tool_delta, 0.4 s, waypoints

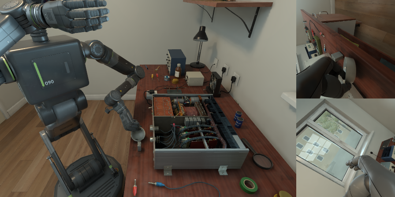R -139 19 505, 88 -9 46, 47 2 -88, 96, tips 15 -12 123, 21 106 124, 4 106 125, -13 107 122, -28 104 102. L -54 628 680, 77 60 21, 0 -33 95, 0, tips 15 -41 124, 19 -53 125, 6 -45 63, -10 -43 56, -22 -42 51. Camera 684, 0 54 84, 100 1 0

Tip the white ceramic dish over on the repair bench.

R500500500500500500500 L489487490479500526500t503484494i500514494m500500501r500500500l500500500
